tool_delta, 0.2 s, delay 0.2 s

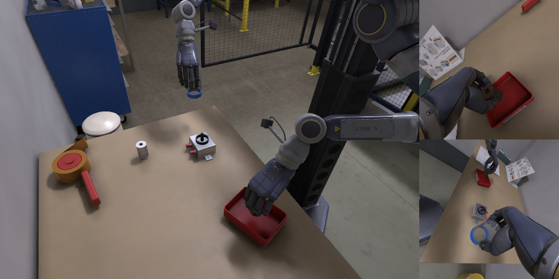R -57 498 864, 1 100 0, 15 0 -99, 48, tips 16 18 124, 21 81 126, 4 80 125, -12 73 122, -27 75 109. L 134 594 409, 0 100 0, 79 0 61, 28, tips 16 -27 124, 20 -71 126, 4 -69 125, -12 -65 122, -28 -67 109. Base. Camera 1471, 0 67 74, 100 -1 0

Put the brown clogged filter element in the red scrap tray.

R500500500500500500485t503541485i499475495m501486497r500500500l500500500 L499500537500500500485t500485496i500512497m500505499r500500500l500500500 B500500500
